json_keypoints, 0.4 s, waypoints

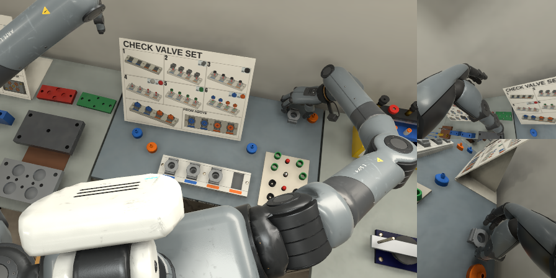R 512 -488 38, 0 0 -100, 61 80 0, 54, tips 17 11 124, 27 82 125, 6 82 125, -13 40 67. L 624 47 506, 0 0 -100, -100 0 0, 96, tips 17 13 122, 29 -106 123, 6 -107 125, -18 -107 121. Camera 24 -73 1032, 41 -9 -91, -21 -98 0
{"right": {"points": [511.9, -489.0, 158.4, 489.3, -517.9, 38.3, 534.3, -458.9, 38.5], "thumb": [16.8, 11.5, 123.9], "index": [26.8, 82.1, 124.8], "middle": [5.6, 82.2, 124.8], "ring": [-13.1, 40.2, 67.1]}, "left": {"points": [624.5, 47.1, 626.2, 566.5, 47.1, 506.2, 682.5, 47.1, 506.2], "thumb": [16.9, 12.6, 122.0], "index": [29.1, -106.0, 123.5], "middle": [5.6, -106.9, 124.6], "ring": [-18.0, -107.0, 121.0]}}

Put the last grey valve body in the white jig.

{"right": {"points": [511.4, -487.9, 142.1, 493.5, -510.5, 22.0, 528.8, -464.2, 22.2], "thumb": [16.8, 20.0, 124.0], "index": [26.4, 73.3, 124.8], "middle": [5.6, 73.3, 124.8], "ring": [-13.1, 40.4, 67.5]}, "left": {"points": [624.5, 47.1, 626.1, 566.5, 47.1, 506.1, 682.5, 47.0, 506.1]}}
